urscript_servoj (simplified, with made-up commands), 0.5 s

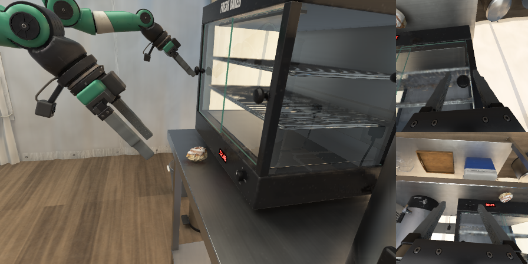R joints 3 -19 105 0 -46 0, 322 -216 1062, 64 -3 -77, 5 100 0, 80. L joints 11 15 83 10 -53 -14, 516 266 1143, 73 0 -69, 0 100 0, 54. Torso joints 599. Camera 304 -628 1237, 26 90 -35, 97 -25 7
right: servoj([0.0508, -0.3290, 1.8326, -0.0005, -0.8049, 0.0006])
right: rq_move(0)
left: servoj([0.1942, 0.2543, 1.4564, 0.1784, -0.9169, -0.2427])
left: rq_move(83)
set_torso([0.599])

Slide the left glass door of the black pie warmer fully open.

right: servoj([0.0524, -0.3272, 1.8321, 0.0010, -0.8064, -0.0016])
left: servoj([0.1792, 0.3466, 1.3499, 0.1666, -0.9036, -0.2274])
left: rq_move(185)
